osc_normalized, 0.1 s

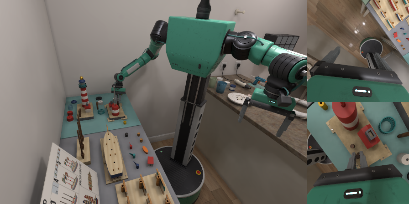R 198 -533 65, 30 18 -94, 52 -85 0, 13. L 443 421 451, 0 0 -100, 0 -100 0, 110. Base. Camera 1039 357 782, -73 -47 -50, -57 82 7

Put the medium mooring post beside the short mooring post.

[0.000, -0.002, -0.020, 0.000, 0.000, 0.000, 0.86, 0.000, 0.000, 0.000, 0.000, 0.000, 0.000, -1.00, 0.000, 0.000, 0.000]
